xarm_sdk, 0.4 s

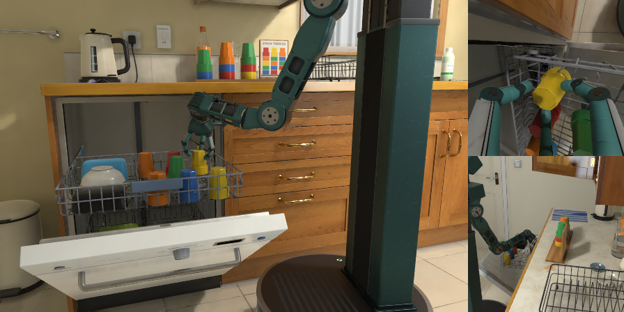R 434 -355 649, 10 -37 -92, 27 90 -34, 56, tips 0 -35 152, 32 18 152, -32 19 152. Base. Camera 440 983 890, -10 -98 -19, -99 11 -1
arm.set_servo_cartesian([433.5, -354.6, 648.6, -159.9, 11.2, 167.7])
arm.set_gripper_position(323)
arm.move_thumb(0.0, -35.2, 152.5)
arm.move_index(31.9, 18.4, 152.4)
arm.move_middle(-32.1, 18.5, 152.5)
base.move(0.0, 0.0, 0.0)

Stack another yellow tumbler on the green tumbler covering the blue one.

arm.set_servo_cartesian([433.7, -354.4, 638.7, -159.9, 11.3, 167.7])
arm.set_gripper_position(191)
arm.move_thumb(0.0, -23.4, 149.9)
arm.move_index(19.8, 11.4, 149.1)
arm.move_middle(-18.8, 11.4, 149.3)
